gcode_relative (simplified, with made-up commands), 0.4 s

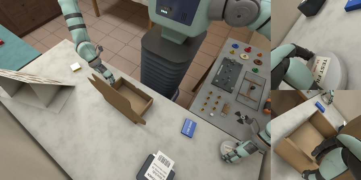R 437 -140 107, 0 -1 -100, 8 100 -1, 33, tips 13 16 105, 17 62 105, 3 62 105. L 368 542 16, 5 -2 -100, -95 30 -6, 81, tips 12 15 101, 18 -91 104, 3 -89 105. Base. Camera 660 216 684, -39 -31 -87, -59 80 -2

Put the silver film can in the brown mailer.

T1 G91 G1 X-0.3 Y-1.2 Z8.2 A0.0 B0.0 C0.0 S33.0
T2 G91 G1 X0.0 Y-0.5 Z8.7 A0.0 B0.0 C0.0 S75.9
T2 M100 (thumb) -0.8 0.9 -0.3
